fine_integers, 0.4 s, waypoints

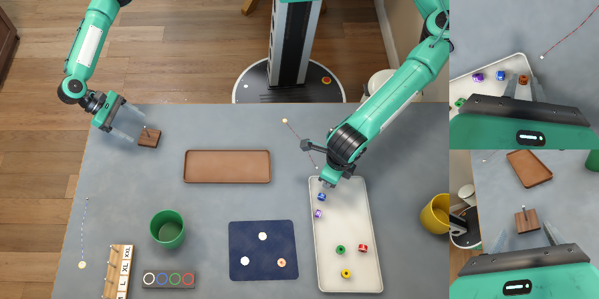R 497 -605 47, 26 73 -64, 94 -34 -1, 82. L 712 -42 33, 0 1 -100, -81 59 0, 29. Base. Camera 1137 -322 1016, -49 -1 -87, 6 100 -4
49678,-60487,4736,-20173,-14150,-9453,8192,71229,-4230,3268,-14180,27994,100,2908,0,0,0

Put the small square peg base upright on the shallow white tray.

50918,-59025,2445,-19453,-14816,-9083,7594,72094,-4789,2267,-14227,27952,40,2907,7,7,5
